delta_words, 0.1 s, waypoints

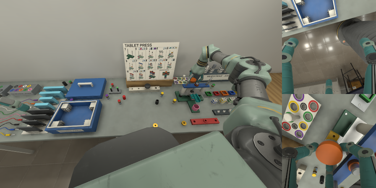R 417 531 570, -1 100 -1, 5 -1 -100, 48, tips 0 -34 146, 28 17 145, -25 16 144. L -408 228 109, 0 100 0, 95 0 31, 142, tips 0 82 147, 71 -41 147, -71 -41 147. Base. Camera 679, 0 78 63, 100 0 0

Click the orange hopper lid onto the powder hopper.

R left 2 down 5 away 1 tipaway 0 close 15t500525491i472483486m525484487 L away 1 B500501500
